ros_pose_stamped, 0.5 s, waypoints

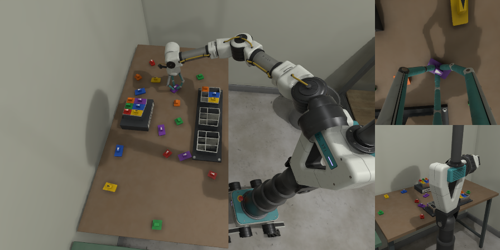R 478 -709 885, 0 0 -100, -74 -67 0, 15, tips 0 -14 200, 12 7 200, -12 7 200. Base. Camera 503 196 1946, -6 -50 -86, -99 12 0
pose: {position: {x: 0.4777, y: -0.7086, z: 0.8854}, orientation: {x: -0.913, y: 0.408, z: 0.002, w: 0.001}}
gripper: {position: 0.0154}
thumb: {thumb_x: 0.0000, thumb_y: -0.0141, thumb_z: 0.1997}
index: {index_x: 0.0122, index_y: 0.0069, index_z: 0.2000}
middle: {middle_x: -0.0122, middle_y: 0.0070, middle_z: 0.1997}
base: {forward: 0.0000, left: 0.0000, turn_left: 0.000}

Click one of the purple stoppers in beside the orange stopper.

pose: {position: {x: 0.4580, y: -0.7026, z: 0.9304}, orientation: {x: -0.945, y: 0.327, z: -0.003, w: 0.000}}
gripper: {position: 0.0005}
thumb: {thumb_x: 0.0000, thumb_y: 0.0033, thumb_z: 0.1932}
index: {index_x: -0.0089, index_y: -0.0054, index_z: 0.1908}
middle: {middle_x: 0.0081, middle_y: -0.0051, middle_z: 0.1905}
base: {forward: 0.0001, left: -0.0001, turn_left: 0.000}
